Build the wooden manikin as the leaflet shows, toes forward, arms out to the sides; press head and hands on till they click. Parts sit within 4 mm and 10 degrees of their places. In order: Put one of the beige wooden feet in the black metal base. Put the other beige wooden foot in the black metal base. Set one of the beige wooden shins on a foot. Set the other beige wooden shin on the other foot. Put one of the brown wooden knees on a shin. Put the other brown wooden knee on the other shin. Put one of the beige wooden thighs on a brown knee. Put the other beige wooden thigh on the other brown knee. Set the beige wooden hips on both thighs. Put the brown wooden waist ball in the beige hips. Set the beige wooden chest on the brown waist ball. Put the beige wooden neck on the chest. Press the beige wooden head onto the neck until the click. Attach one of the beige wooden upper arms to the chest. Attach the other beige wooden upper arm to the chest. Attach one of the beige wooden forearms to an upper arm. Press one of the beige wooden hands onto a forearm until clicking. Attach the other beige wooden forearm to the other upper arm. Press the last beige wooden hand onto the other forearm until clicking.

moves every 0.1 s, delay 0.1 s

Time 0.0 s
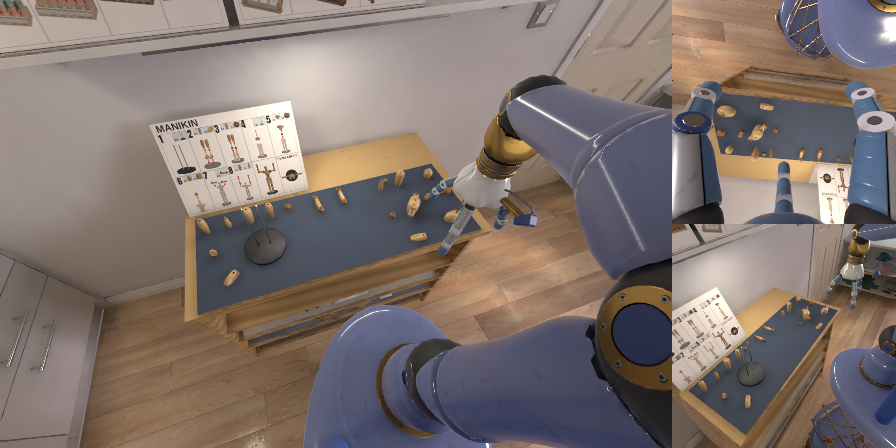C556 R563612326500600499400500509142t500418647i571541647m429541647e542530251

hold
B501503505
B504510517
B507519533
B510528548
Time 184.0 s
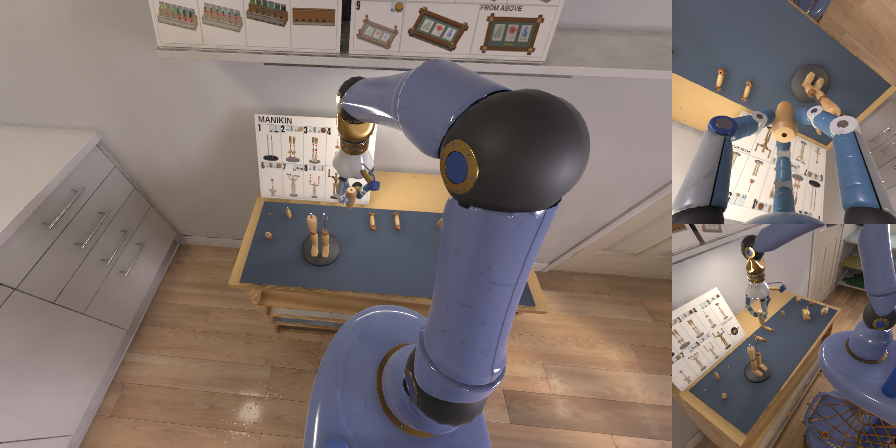C556 R502626359500600500400500502024t500480646i518511646m483509647e532536288

R466485494500494501500
R475489495499495500500
R484494497499497500500
R491497499500498501500
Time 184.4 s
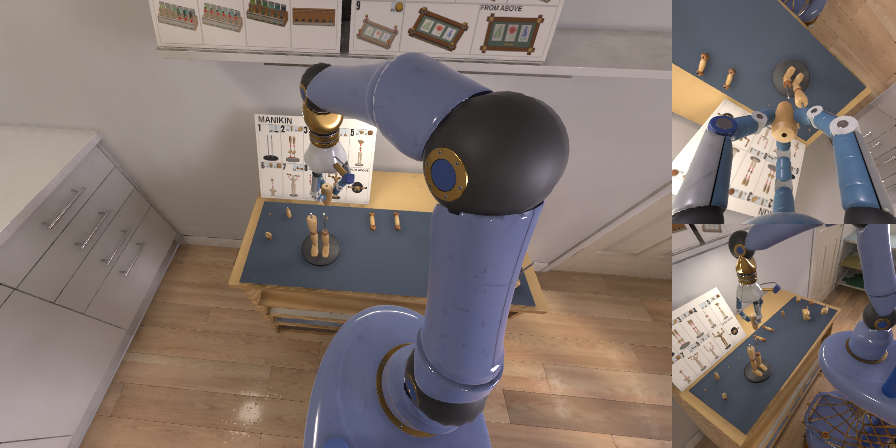C556 R493622357501600499400501496024t500480646i518511646m483509647e529536288

hold
hold
hold
hold
hold
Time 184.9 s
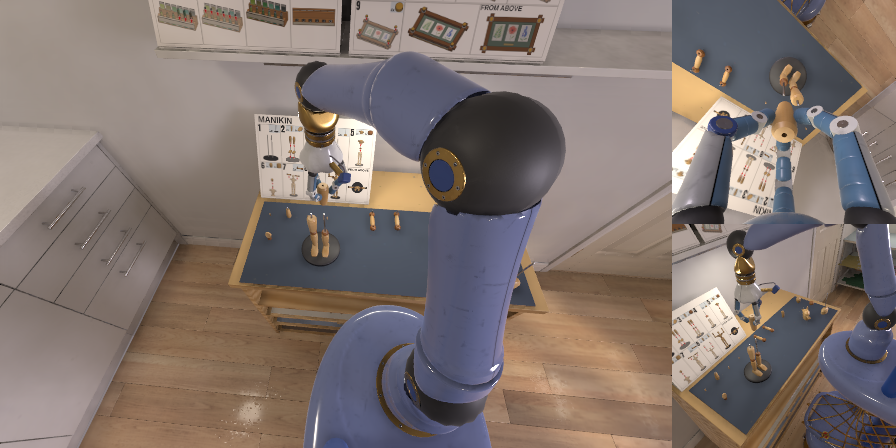C556 R492622357500600499400500495024t500480646i518511646m483509647e529536288

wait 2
R500502500
R500504500
R500508500500500499500
R500512500
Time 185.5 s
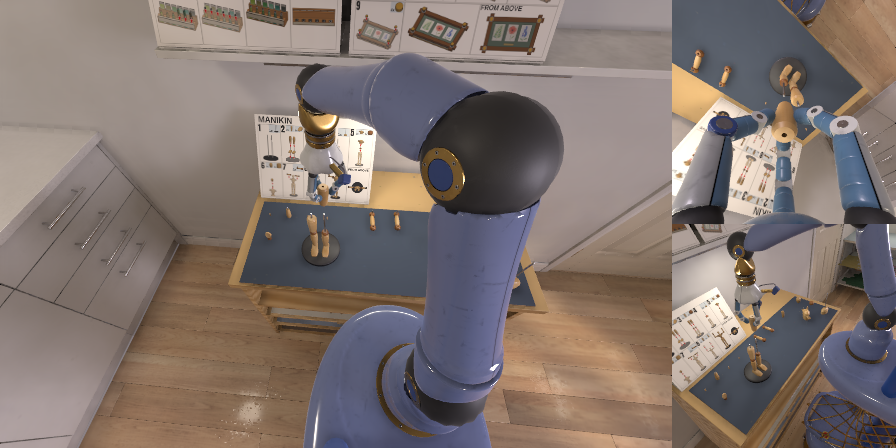C556 R492625357501600499400501495024t500480646i518511646m483509647e529537289

R500514501
R500514501m509496496
R500514500500500499500
R500514500
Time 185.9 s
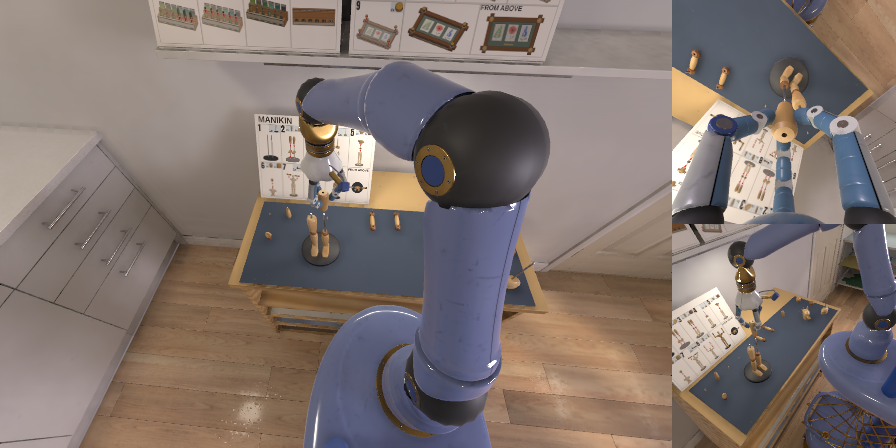C556 R492630357501600499400501495024t500480646i518511646m483509647e528538291

R500511500
R500509500
R500507500501500500500
R500506500
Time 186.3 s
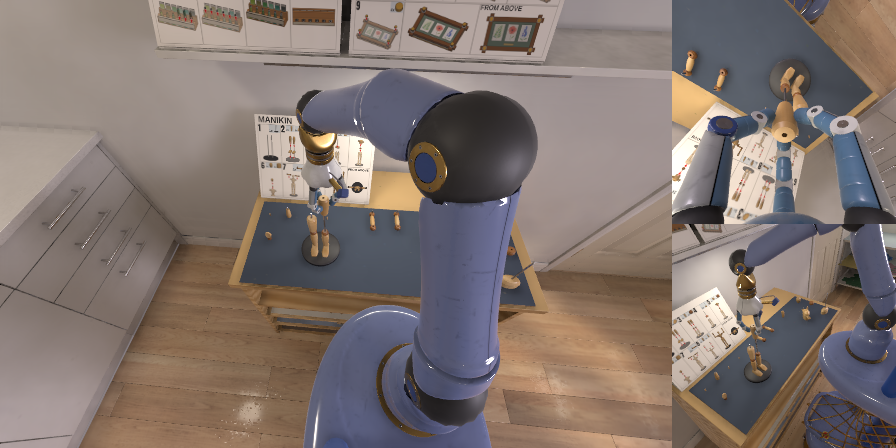C556 R492635357502600500400502495024t500480646i519511646m484509647e527538292

R500504500
R500502500
hold
hold
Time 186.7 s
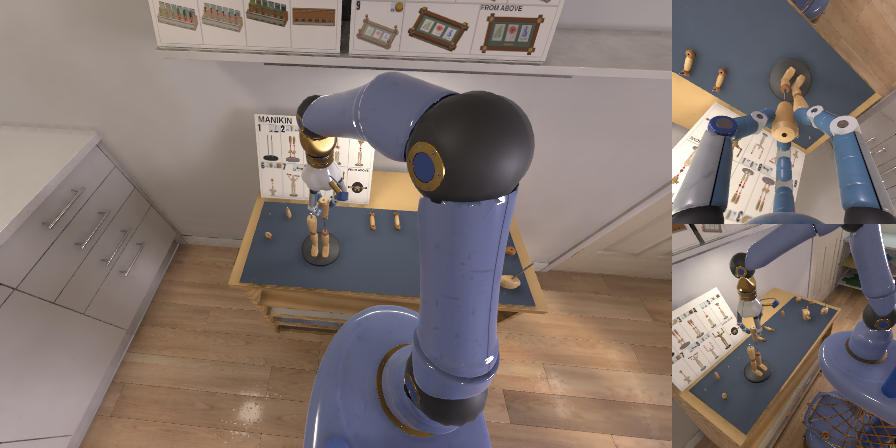C556 R492636357502600500400502495024t500480646i519511646m484509647e527539293

R500500500
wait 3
R500502500
R500506500
R500513500
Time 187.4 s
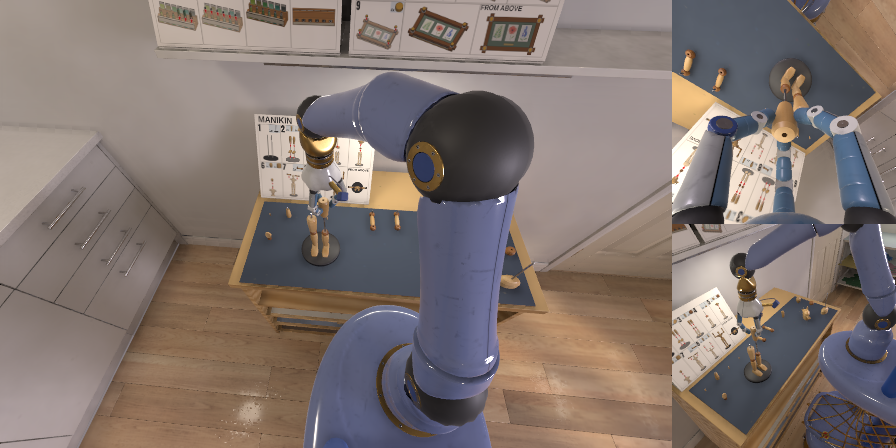C556 R492636357502600500400502495024t500480646i519511646m484509647e527539293

R500519499
R500524499
R500526500
R500525500
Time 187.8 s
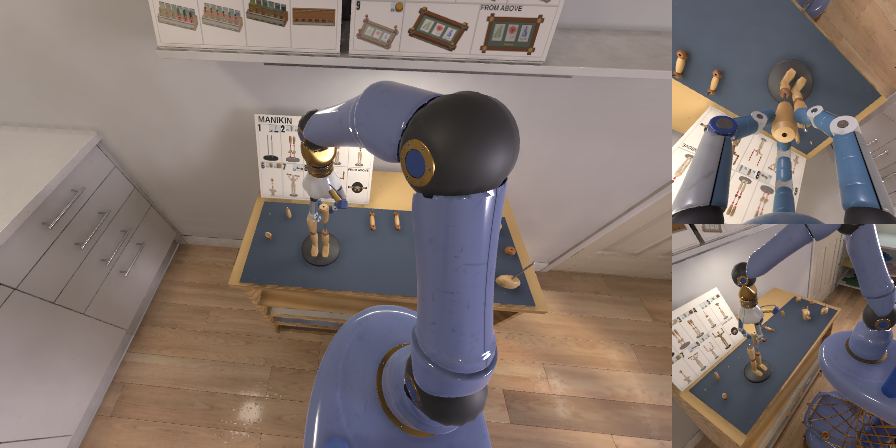C556 R492647357502600500400502495024t500480646i519511646m484509647e526541297

R500522500e493506508
R500517500
R501512499
R501507500
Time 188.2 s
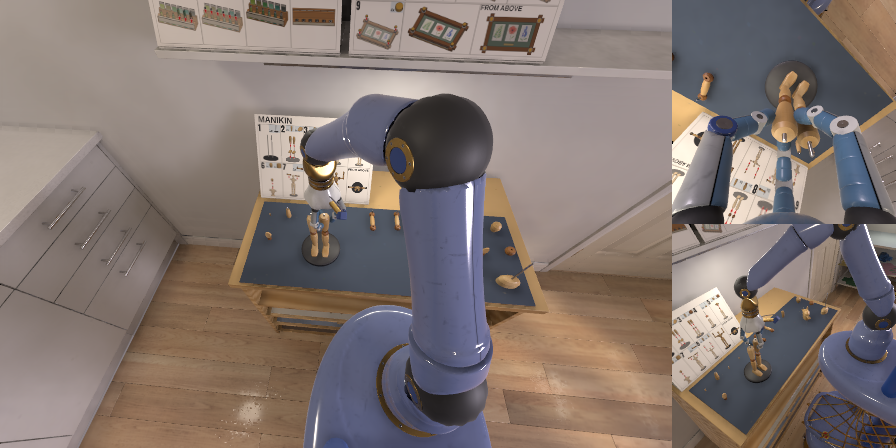C556 R492655357502600500400502495024t500480646i519511646m484509647e524543300

R500503500
hold
hold
Rt500504498i495496498m506497497
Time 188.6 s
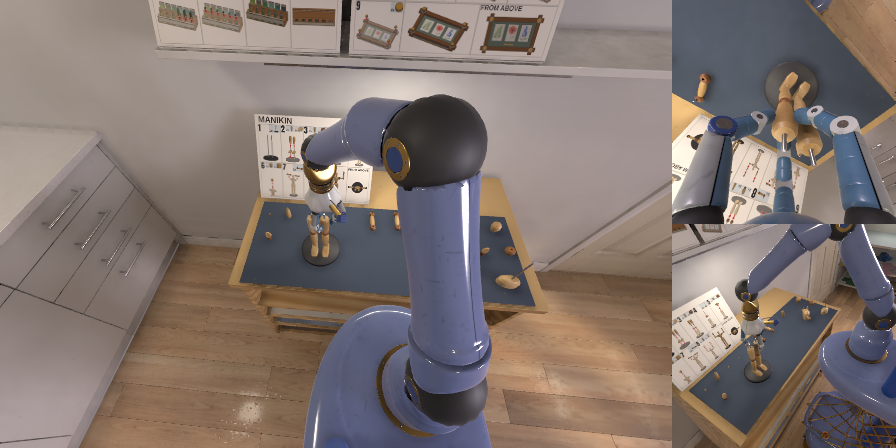C556 R492655357502600500400502495024t500480646i519511646m484509647e523544300

Rt500501499i498499499m502499499
Rt500499500i500501500m499500500
Rt500499500i501501500m499501500
Rt500498500i502501500m498501500
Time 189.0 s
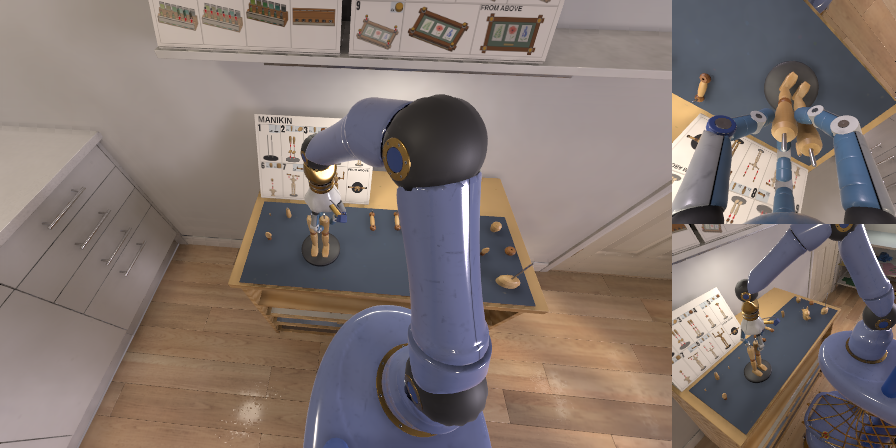C556 R492655357502600500400502495027t500479646i520512646m482510647e523544300

Rt500498500i502501500m498501500
Rt500495500i505503500m494504500
Rt500495500i504502500
Ri502501500
Rm498501500
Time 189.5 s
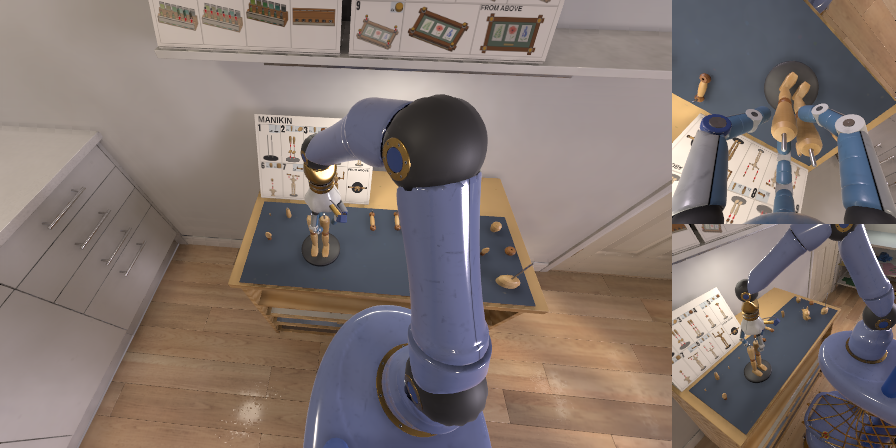C556 R492655357502600500400502495039t500473646i524514646m476514647e523544300

hold
R500497500
R500492500
R500484500
R501476499
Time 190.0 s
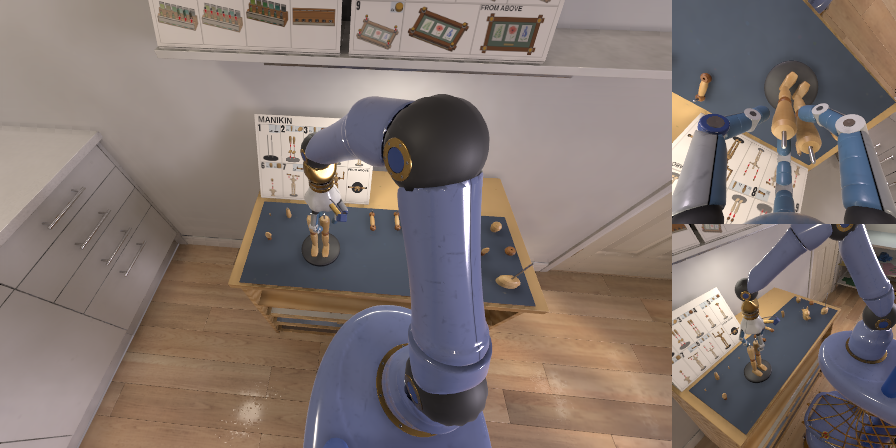C556 R492653357502600500400502495039t500473646i524514646m476514647e524542299

R504470499500501500500
R509467498
R517468496499503500500
R525473495499505500500
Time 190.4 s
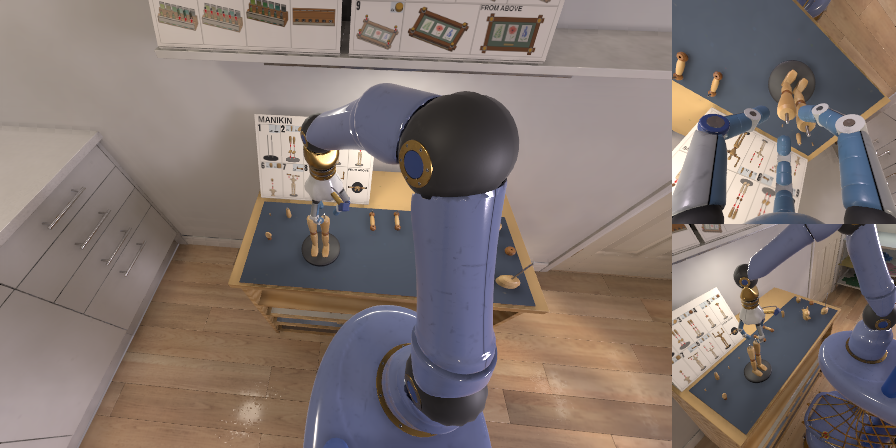C556 R495640356502600500400502497039t500473646i524514646m476514647e528538292

R536482493500506500500
R545491490500507500500
R553500488499508500500
R558506488499509500500
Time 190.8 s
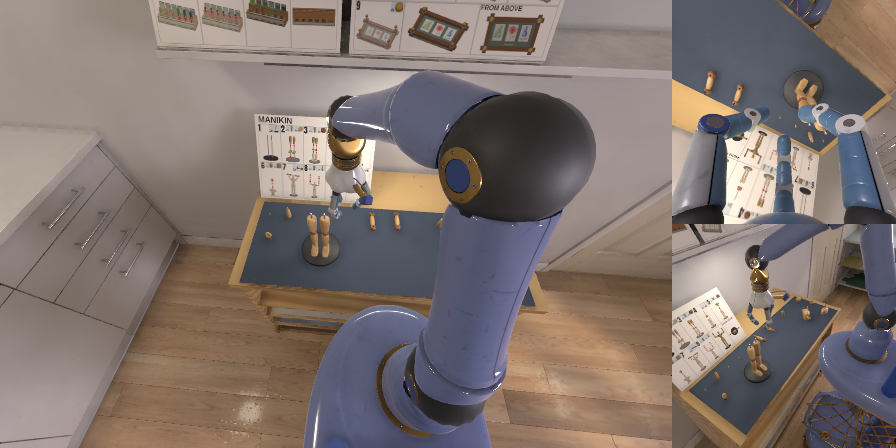C556 R511634353501600500400501507039t500473646i524514646m476514647e534534283

R560509488500510499500
R560510486500510499500
R560510486499509499500
R560509487499509500500
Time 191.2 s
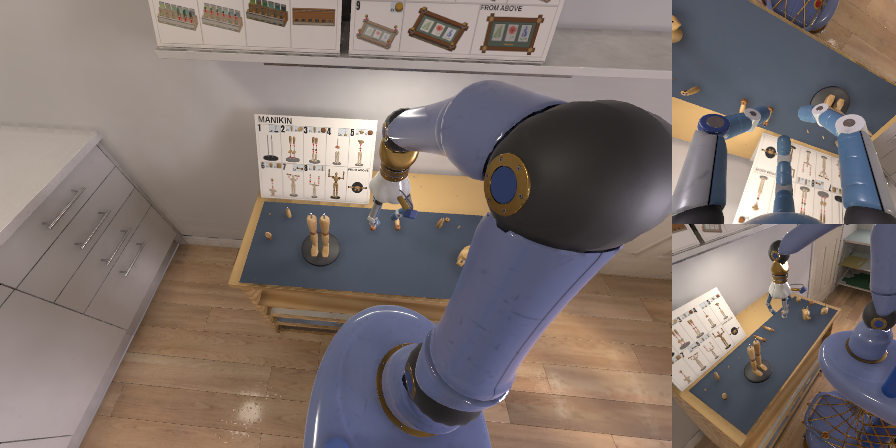C556 R537638347500600500402500521039t500473646i524514646m476514647e540532278

R560509487500510500500
R560509487500510499500
R560509487500510499500
R561510488500510499500
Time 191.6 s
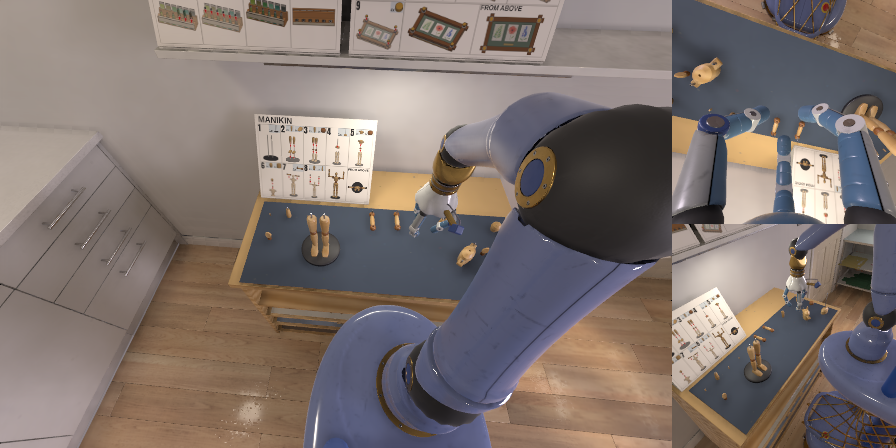C556 R562642341500600500406500535039t500473646i524514646m476514647e545532278

R561510488500509499500
R560510487500509499500
R560509487500510499500
R560509488500510499500
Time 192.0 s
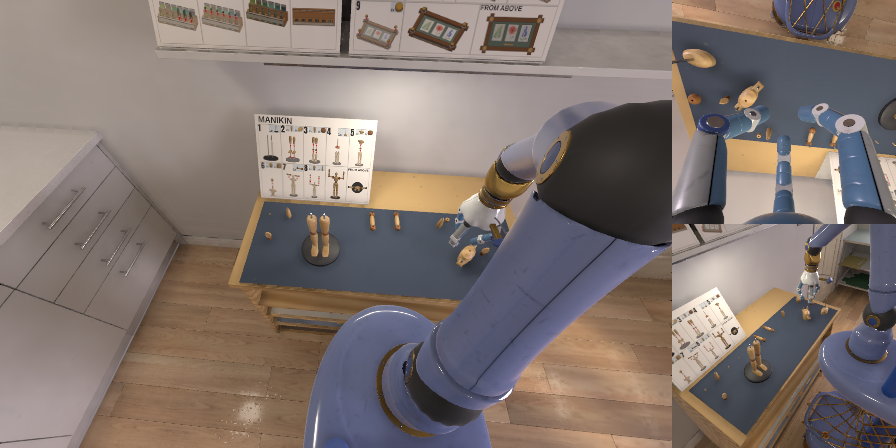C556 R591646335499600500413499549039t500473646i524514646m476514647e553535283

R561510488500510499500
R560510488500510499500
R555509489500509499500
R549507490500508499500
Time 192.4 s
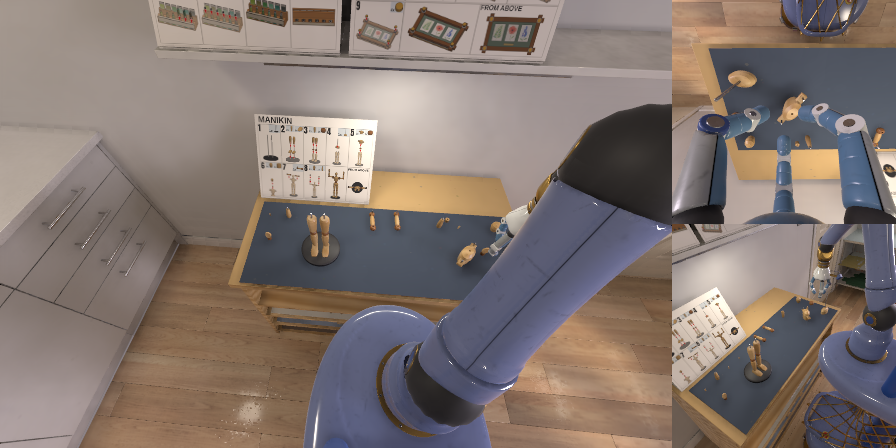C556 R613650330499600499420500560039t500473646i524514646m476514647e564540289

R541506492500506499500e520513512
R532505494500505499500
R521503496
R512502497500502500500
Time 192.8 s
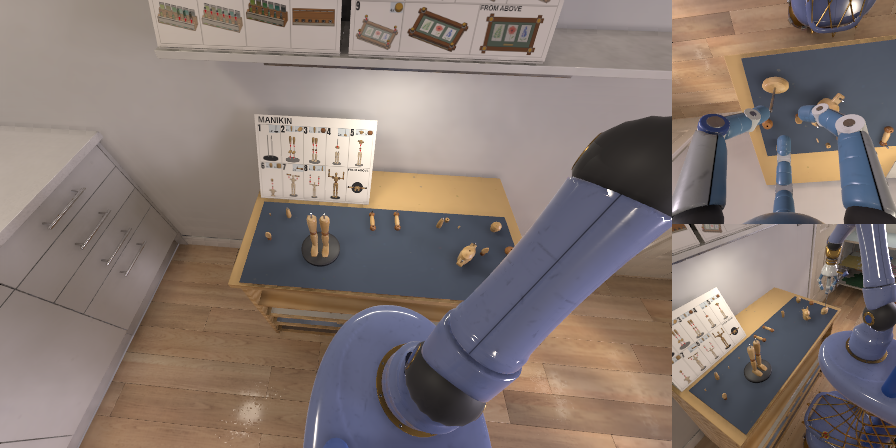C556 R630653326499600499425500567039t500473646i524514646m476514647e572545293

R506501499
hold
hold
hold
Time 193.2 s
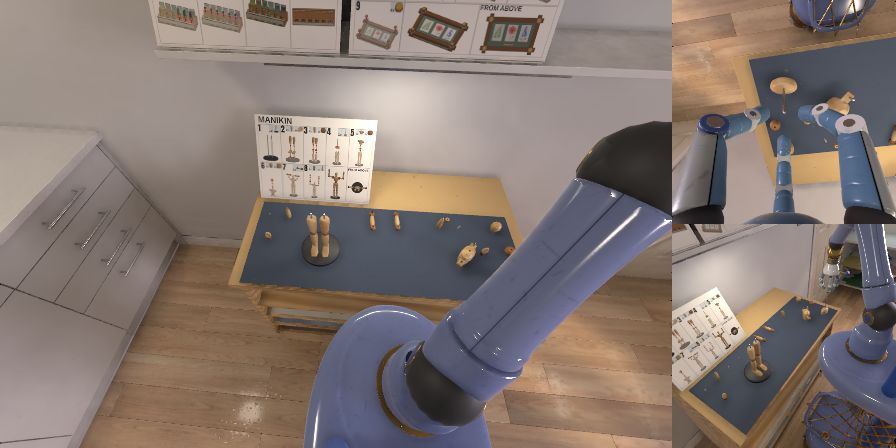C556 R632653326499600499426500567039t500473646i524514646m476514647e573546293

hold
R500502500500500499500t500504501i496498501m505497500
R500505500
R499512499t500504500i496498500
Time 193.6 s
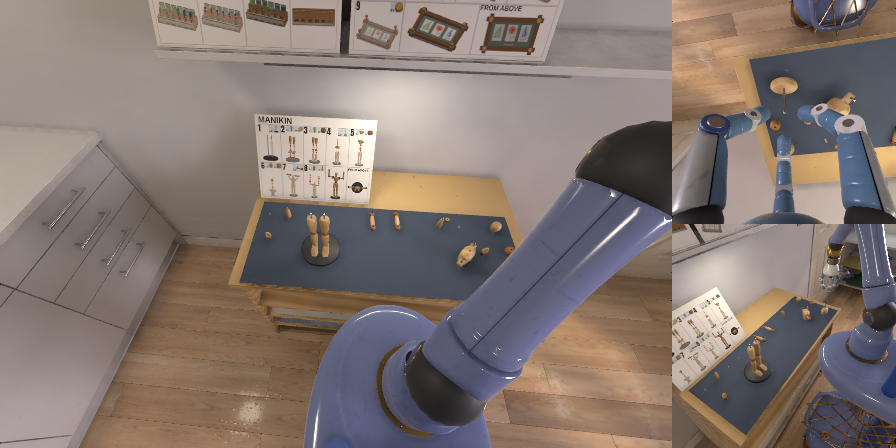C556 R632654326500600499426501567033t500475647i522512647m479512647e573546294

R499520499i497498499m503498499
R500528500t500506498i493496497m507496497
R500534500t500502499i498499499m502499499
R500536500t500504499i495497498m505497498
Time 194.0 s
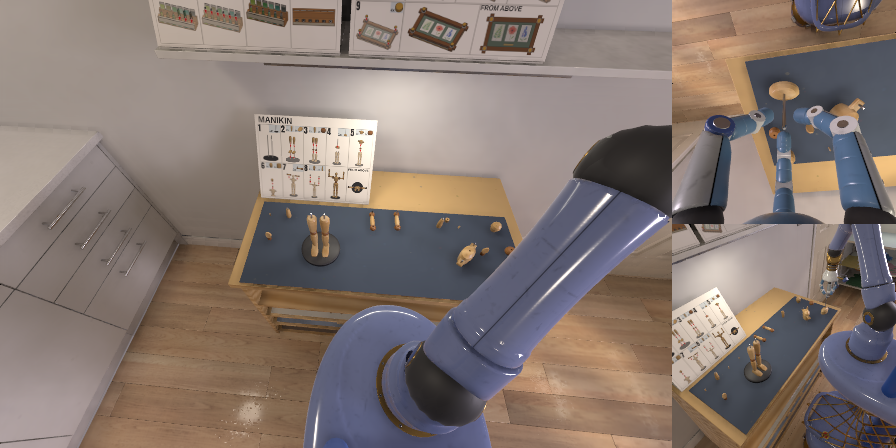C556 R632666326500600499426501567022t500480646i516509645m484509645e577550297

R500535500t500498501i502501501m497501501
R500530500501500499500t500501500i498499500m502499500
R500523500t500498501i503502502m497502502
R500514500i502501501
